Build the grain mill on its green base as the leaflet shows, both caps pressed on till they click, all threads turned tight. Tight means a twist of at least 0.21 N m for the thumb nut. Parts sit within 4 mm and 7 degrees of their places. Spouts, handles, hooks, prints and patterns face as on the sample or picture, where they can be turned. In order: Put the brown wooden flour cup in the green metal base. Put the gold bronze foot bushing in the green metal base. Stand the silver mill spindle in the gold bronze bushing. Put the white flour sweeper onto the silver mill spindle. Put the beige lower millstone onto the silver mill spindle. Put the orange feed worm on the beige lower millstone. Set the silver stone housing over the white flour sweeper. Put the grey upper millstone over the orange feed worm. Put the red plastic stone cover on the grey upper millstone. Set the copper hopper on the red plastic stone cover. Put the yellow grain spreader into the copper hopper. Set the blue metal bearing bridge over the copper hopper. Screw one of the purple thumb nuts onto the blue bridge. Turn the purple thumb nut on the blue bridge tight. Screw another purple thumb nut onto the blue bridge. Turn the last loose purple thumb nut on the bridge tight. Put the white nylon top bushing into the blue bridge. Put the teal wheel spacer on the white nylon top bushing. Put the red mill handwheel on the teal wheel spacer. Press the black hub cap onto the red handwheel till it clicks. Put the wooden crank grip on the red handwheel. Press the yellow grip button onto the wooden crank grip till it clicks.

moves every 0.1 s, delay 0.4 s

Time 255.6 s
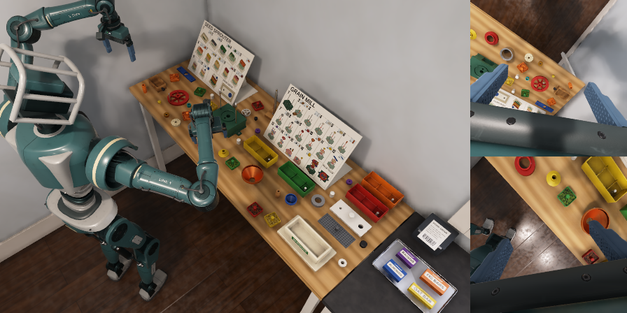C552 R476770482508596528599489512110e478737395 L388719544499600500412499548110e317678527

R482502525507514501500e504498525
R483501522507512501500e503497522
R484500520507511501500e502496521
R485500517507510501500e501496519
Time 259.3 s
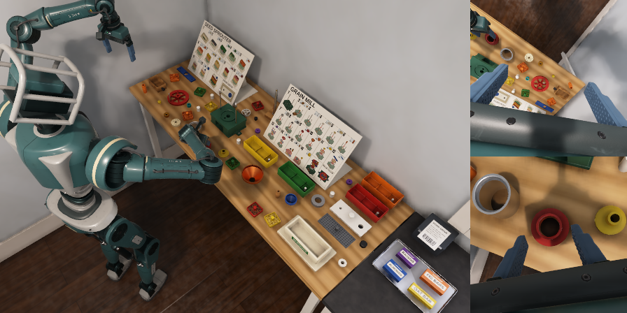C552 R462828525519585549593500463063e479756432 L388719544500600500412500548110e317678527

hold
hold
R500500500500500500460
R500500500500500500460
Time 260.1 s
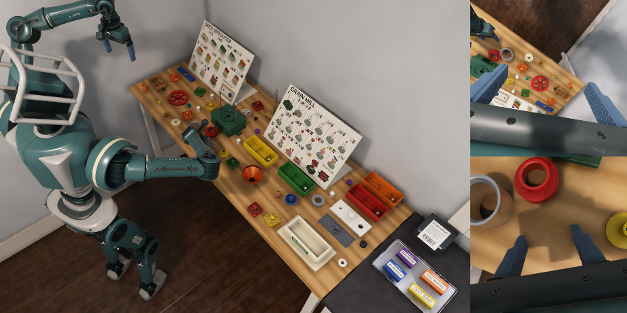C552 R464836530520585549593500462053e477760438 L388719545500600500412500548110e317678527

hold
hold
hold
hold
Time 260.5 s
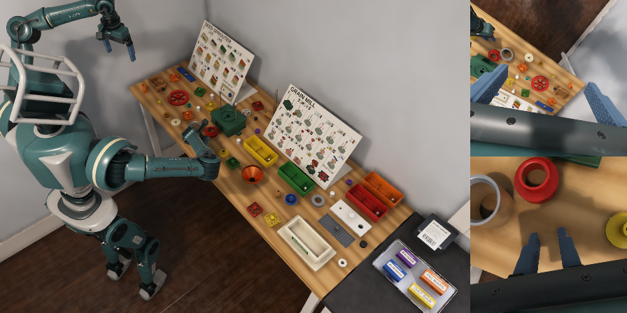C552 R464836530520585549593500462022e477760438 L388719545500600500412500548110e317678527

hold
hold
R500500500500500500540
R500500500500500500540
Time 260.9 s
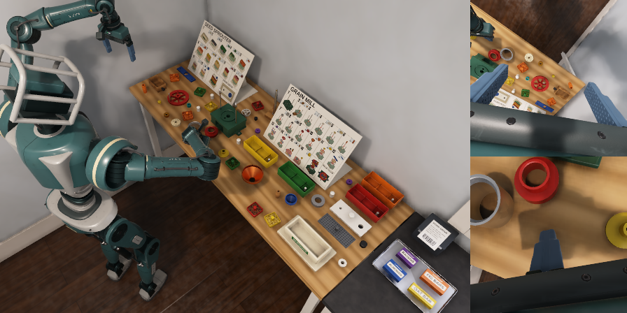C552 R464836530520585549593500462000e477760438 L388719545500600500412500548110e317678527

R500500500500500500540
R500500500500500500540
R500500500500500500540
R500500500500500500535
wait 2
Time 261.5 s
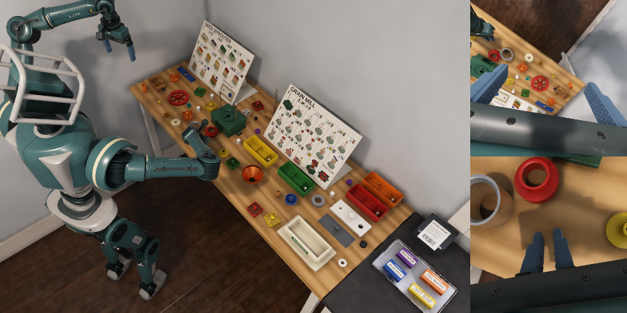C552 R464836530520585549593500462019e477760438 L388719545500600500412500548110e317678527

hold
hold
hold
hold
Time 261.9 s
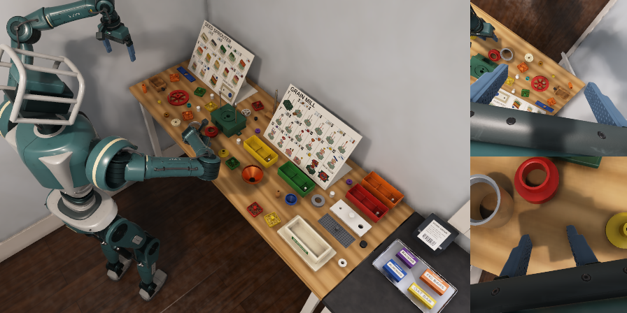C552 R464836530520585549593500462055e477760438 L388719545500600500412500548110e317678527

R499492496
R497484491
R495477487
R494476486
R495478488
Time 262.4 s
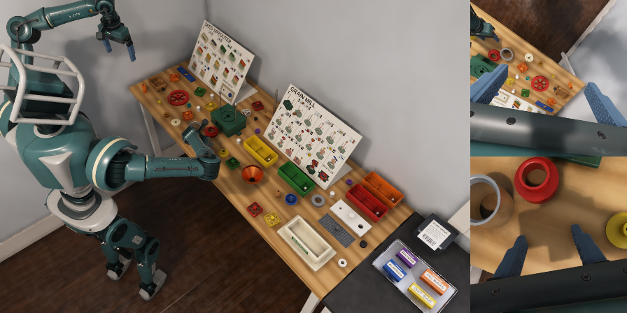C552 R464836530519585549593500462063e477760438 L388719545500600500412500548110e317678527

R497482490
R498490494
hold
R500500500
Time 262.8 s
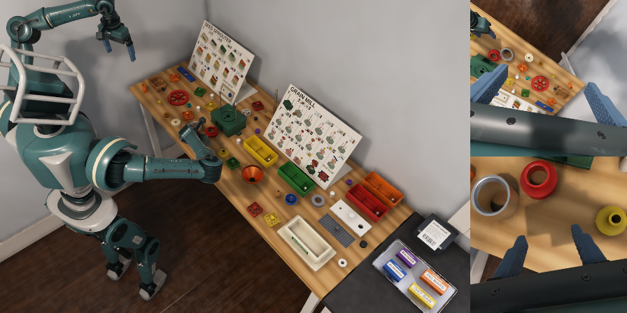C552 R462826524520585549593500462063e479756433 L388719544500600500412500548110e317678527

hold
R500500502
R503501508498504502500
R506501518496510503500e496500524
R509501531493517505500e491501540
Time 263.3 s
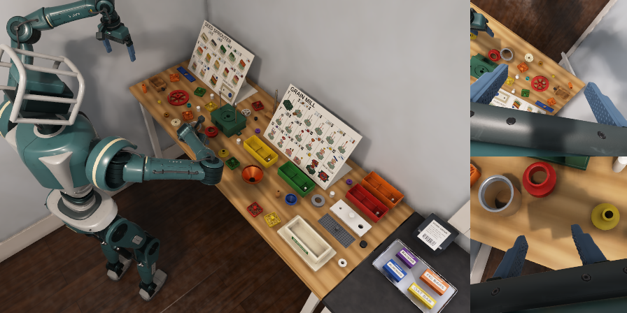C552 R461823522519585549593500463063e480754430 L388719545500600500412500548110e317678527

R511501540491522506500e484503552
R512501544490525507500e478503557
R512500542491524507500
R509500532493519505500
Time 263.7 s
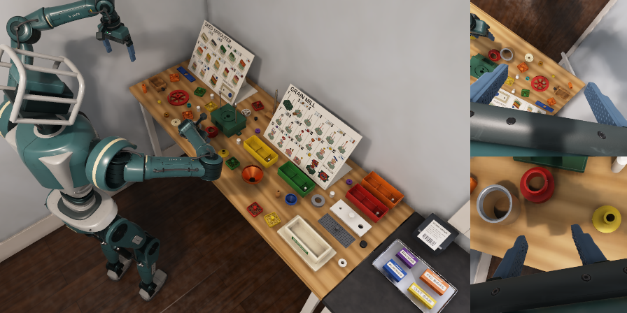C552 R463823527521587544589502454063e479754435 L388719544499600500412500548110e317678527

R506499521495513503500
R504500510
R502500504499502501500
hold
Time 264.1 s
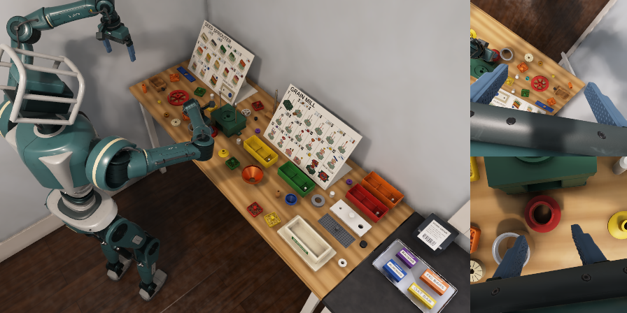C552 R468823546523595522566502425063e468755462 L388719545499600500412500548110e317678527

hold
R503510502501500499500
R505519504
R506525504
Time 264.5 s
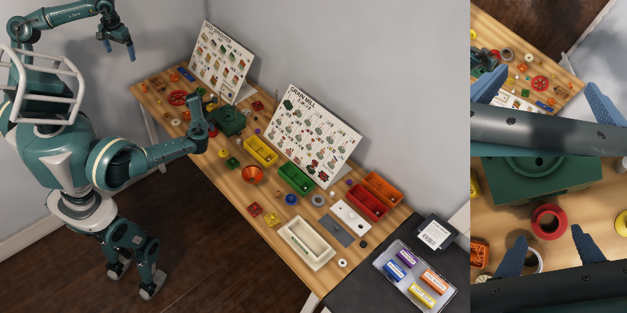C552 R468823549522596518562501422063e465756466 L388719544499600500412500548110e317678527

R506524505
R505520504
R503515503
R502508502
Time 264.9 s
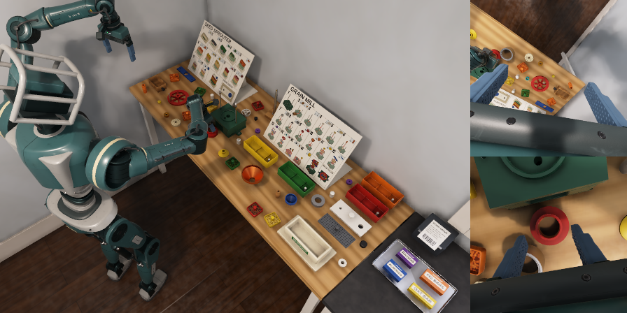C552 R470828550522596519562501421063e464757467 L388719544499600500412500548110e317678527

hold
hold
R500499500500500500460
R501500500500500500460
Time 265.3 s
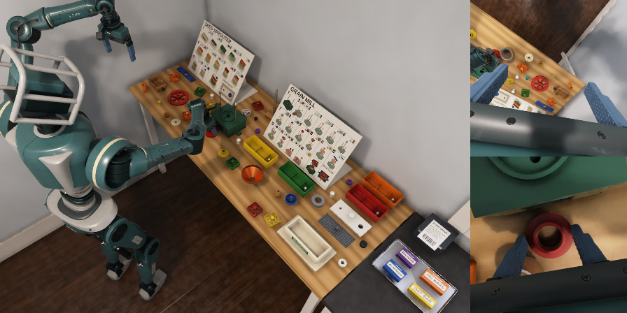C552 R472836551523596519562501421063e460762469 L388719545500600500412500548110e317678527

R500500500500500500460
R500500500500500500460
R500500500500500500460
R500500500500500500490
R500500500500500500490
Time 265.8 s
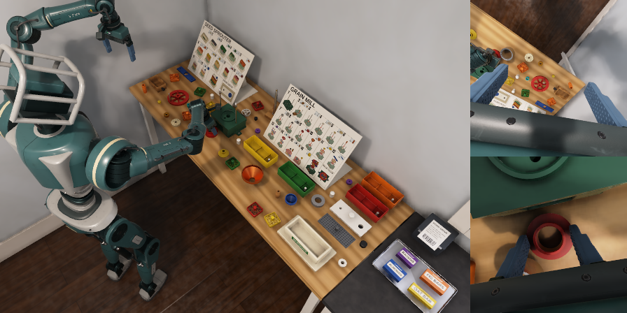C552 R472836551523596519562501421053e460762469 L388719545500600500412500548110e317678527

R500500500500500500490
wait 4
R499489498
R498479493500503500500
R495483474500512500500
R490496453500523500500
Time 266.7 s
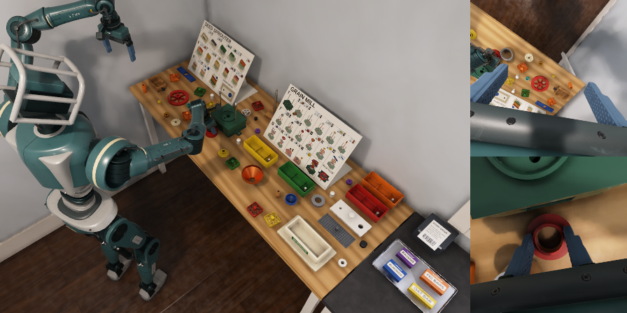C552 R472836551523596519562501421042e460762469 L388719545500600500412500548110e317678527

R487505440500529500500
R487505439500529500500
R489505450499523501500
R492504465499516501500
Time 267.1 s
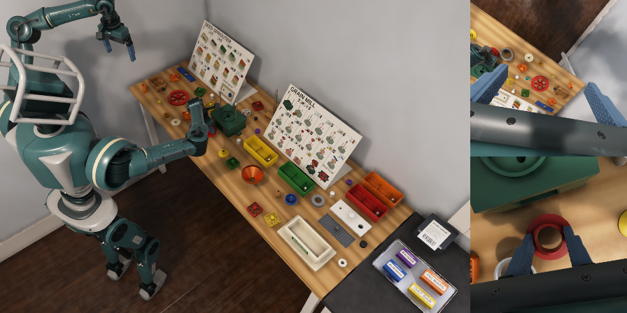C552 R469831541526595515548501412042e467759461 L388719545500600500412500548110e317678527

R496503482499509500500
hold
hold
hold
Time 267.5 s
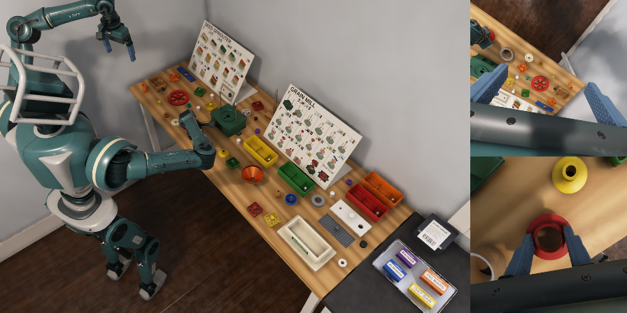C552 R465832521529595506517501402042e473761449 L388719544500600500412500548110e317678527

R500503500
R500507500
R500509500
R500508500
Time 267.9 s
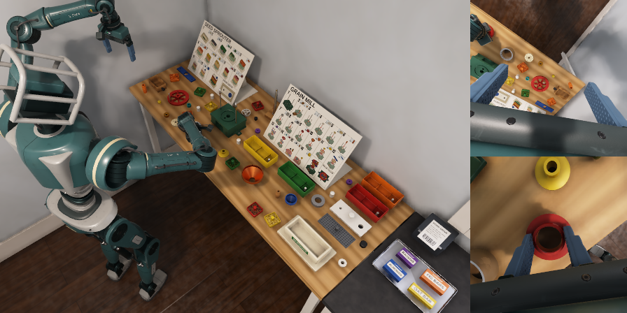C552 R465833519530595505514501401042e473761449 L388719545500600500412500548110e317678527

hold
R499502500500500500511
hold
hold
